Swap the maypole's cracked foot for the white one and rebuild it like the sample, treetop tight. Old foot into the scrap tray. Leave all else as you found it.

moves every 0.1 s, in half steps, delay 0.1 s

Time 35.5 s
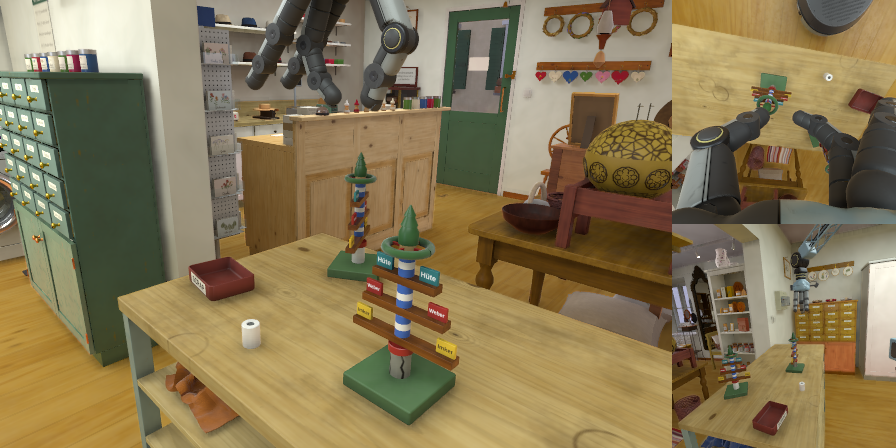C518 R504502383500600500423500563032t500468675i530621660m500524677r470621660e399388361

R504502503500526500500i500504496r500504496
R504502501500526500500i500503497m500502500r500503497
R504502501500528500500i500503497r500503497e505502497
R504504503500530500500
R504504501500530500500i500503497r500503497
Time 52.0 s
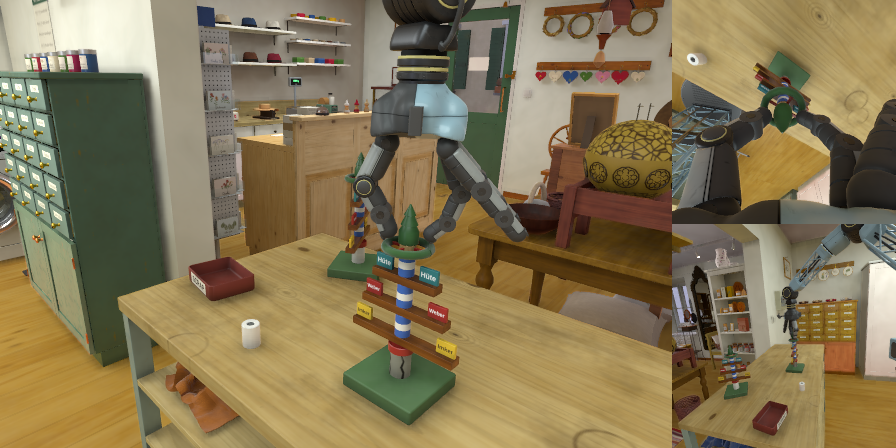C518 R525544390499600500595501468033t500471676i530624657m500527678r470625657e436412351

R500500500498604500500
R500498498500602500500
R500500502500602500500
R500500502498602500500e488496538
R500500500498604500500
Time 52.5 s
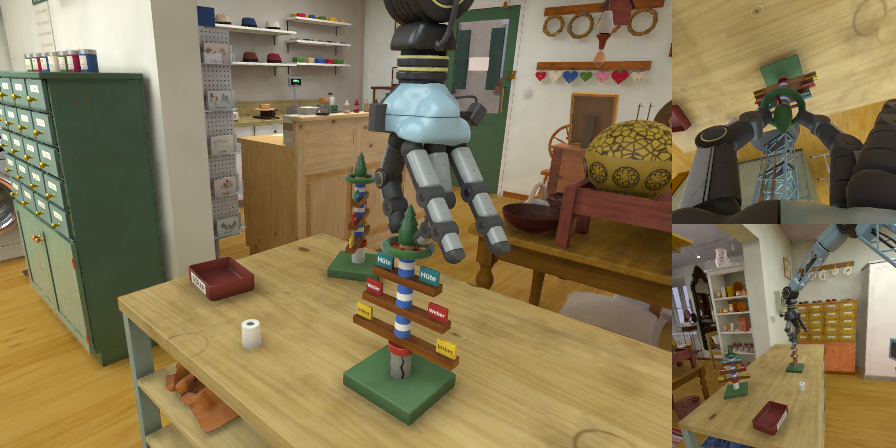C518 R525544390499600501533501405033t500471676i530624657m500527678r470625657e434410361

R500500500498604500500
R500500502500602500500
R500500502500598500500
R500500498498586500500e492500531
R498498500498568500500t500503500m500499501
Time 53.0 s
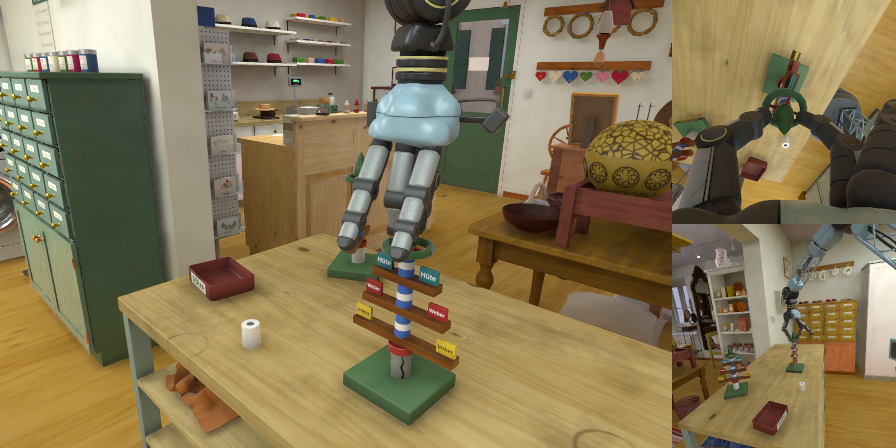C518 R525544390500600501446501416033t500471676i530624657m500527678r470625657e431409372

R498500500500536500500t500506500m500495501
R500500500500510500500m500495500
Rt500506500m500494500
Rt500501500m500494500
Rt500507497i500499501m500488496r500498502
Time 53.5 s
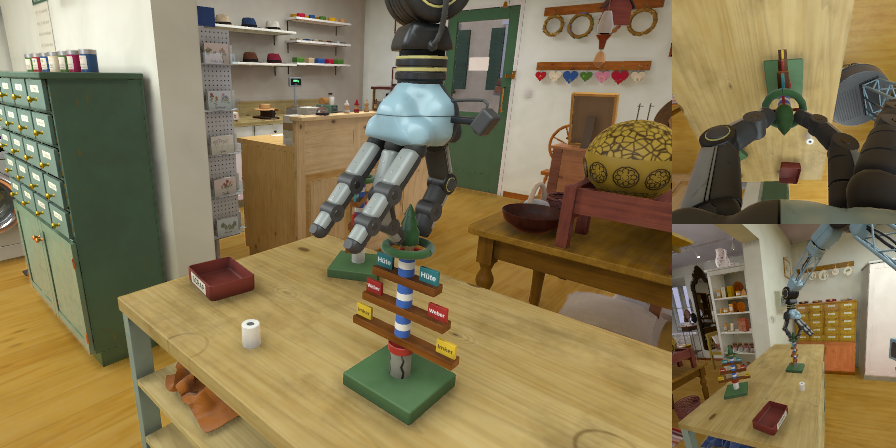C518 R525544390500600500423500436024t500476676i530624657m500523679r470625657e430409375

Rt500514494i500495504m500477490r500495505
Rt500520492i500491507m500471486r500491508
Ri500492506r500491507
Ri500492506m500471487r500492506
Ri500492505r500492506
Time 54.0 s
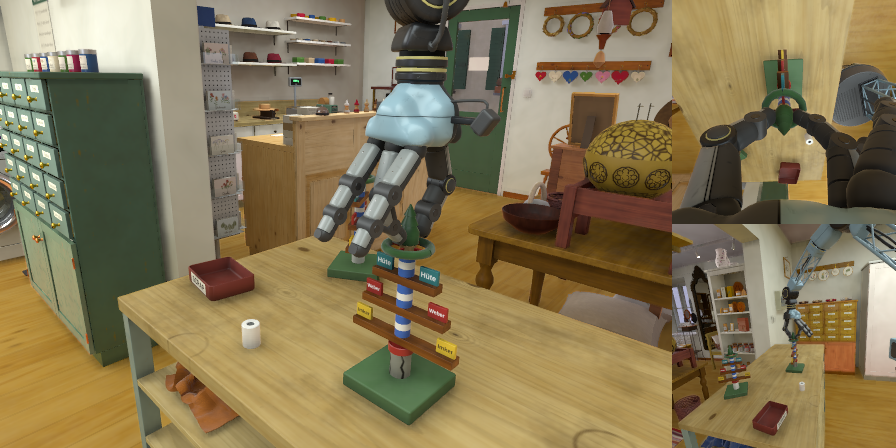C518 R525544390500600500423500436020t500477676i530617663m500521678r470617664e430409375

Ri500492505r500492505
R500498502i500492505r500492505
Ri500492505r500495503
Ri500492505r500494503
Ri500491504
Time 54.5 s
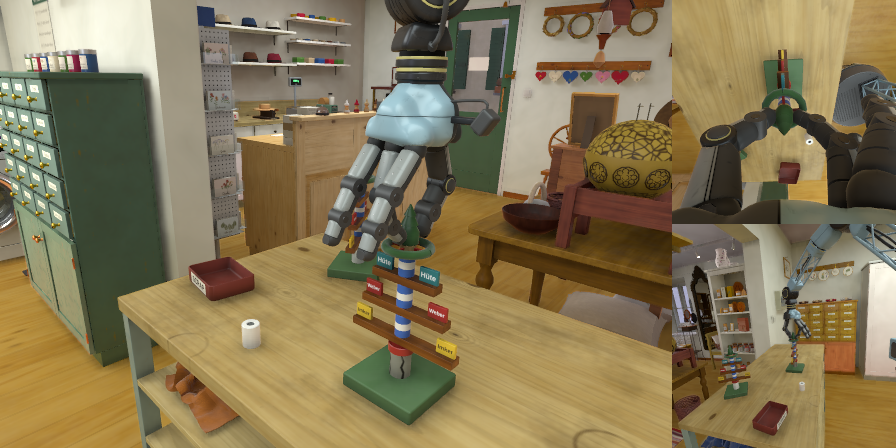C518 R525544390500600500423500436020t500477676i530605671m500521678r470606671e430409375

hold
Ri500495502r500495502
R498496502500484500500t500517493m500473488r500495502
R498496502500458500500t500516494m500475489r500495502
R500498500500430500500m500476490
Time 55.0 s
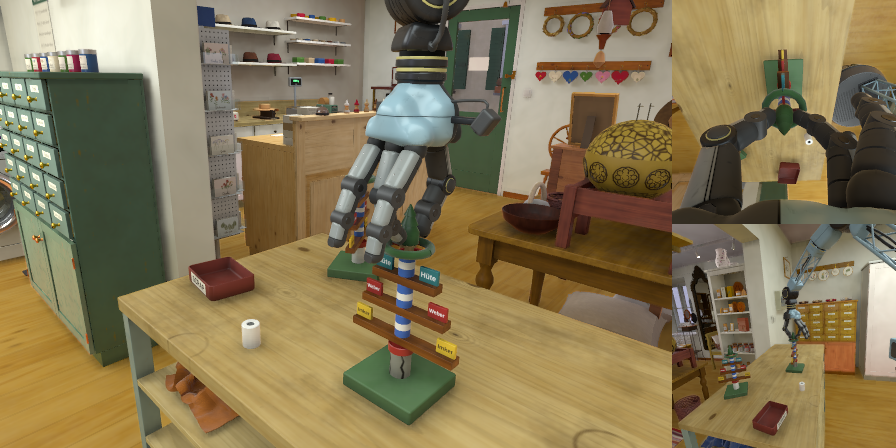C518 R525544390500600500425500433020t500477676i530595676m500521678r470598675e430409375

R500498500500410500500t500515494m500477490
R498498500502400500500t500514495m500478491e509498453
R498498500502396500500
R498498500502396500500
R498498500500396500500e510502457
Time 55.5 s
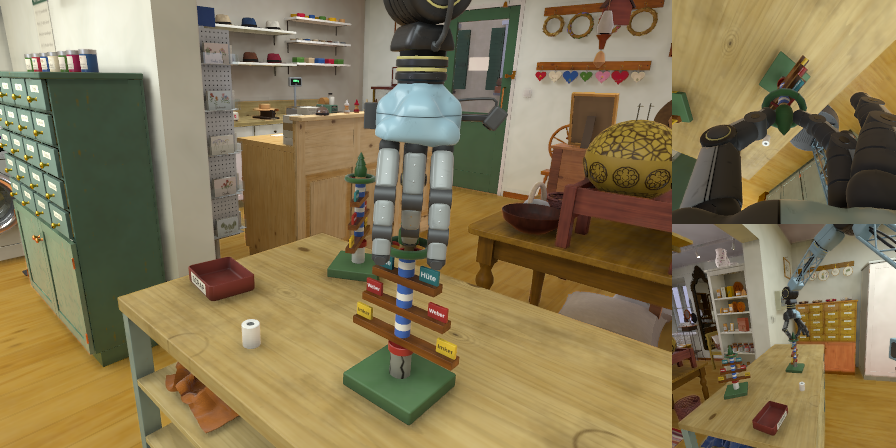C518 R525544390500600500492500400021t500477676i530595676m500521678r470595676e432409366

R498498500500398500500
R498498498502398500500
R498498498502396500500
R498498498500396500500m500479491e511508453
R500498498500396500500
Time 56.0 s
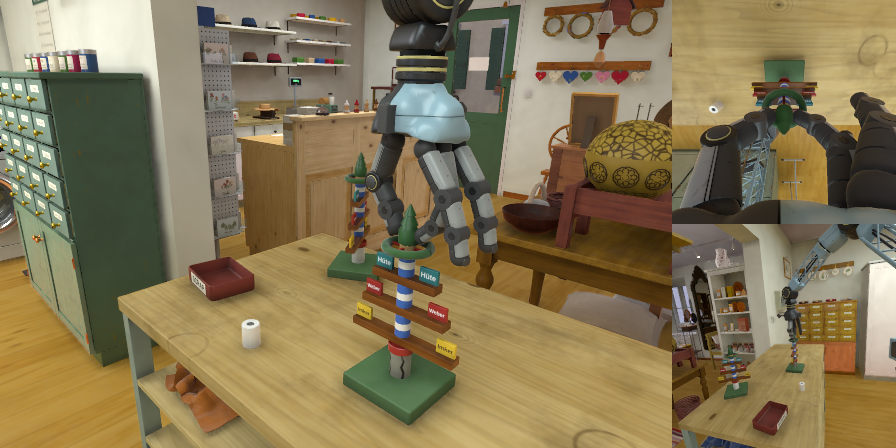C518 R525544390500600500574500433021t500477676i530595676m500521678r470595676e435410356

R500498498500396500500
R500498498500396500500t500514495m500479492
R501498496500398500500e513514456
R501498496502398500500
R501498496502398500500
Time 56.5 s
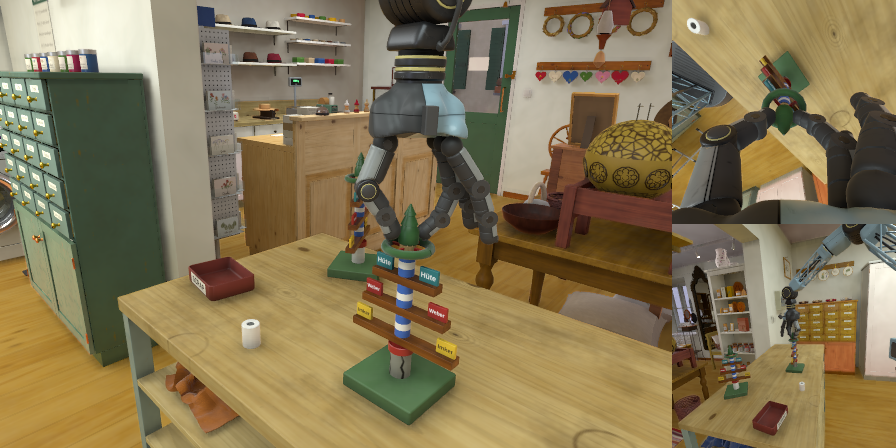C518 R525544391500600500598500517021t500477676i530595676m500521678r470595676e438413346

R503498496500400500500
R502498498500402500500e514520458
R502498498500402500500
R503500496500402500500
R502500498500402500500e514524458
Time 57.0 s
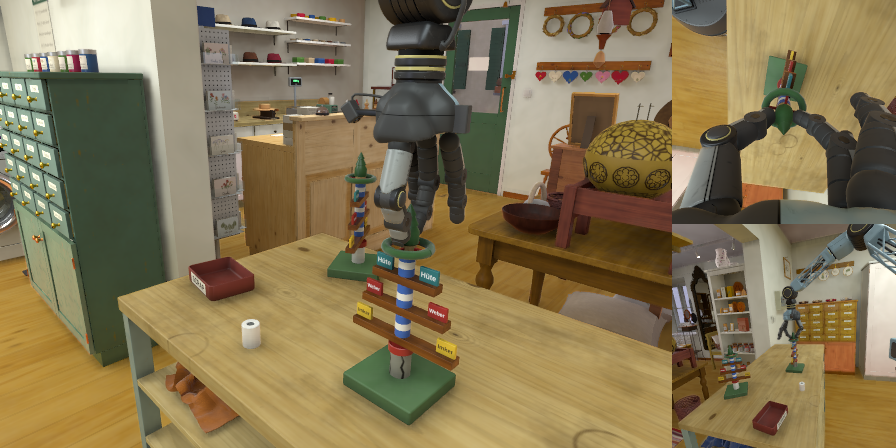C518 R525544390500600500549500587021t500477676i530595676m500521678r470595676e441417335

R502498498500400500500
R502500498500400500500
R502500498500402500500e514530460
R502500498500402500500
R502500498500402500500
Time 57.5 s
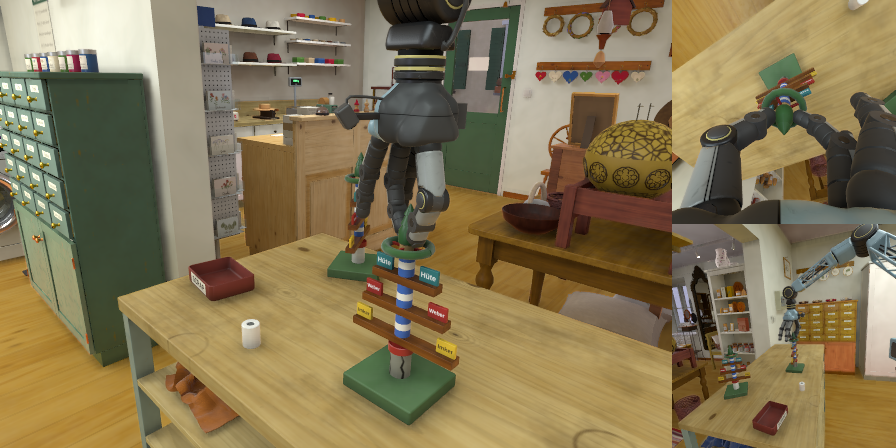C518 R525544390500600500465500594021t500477676i530595676m500521678r470595676e444423325

R502498500500414500500e515528466
R502500500500430500500t500510496m500482493
R502500500500458500500t500504499m500493498
Rt500499500m500499500
R500498502500500500500m500500499
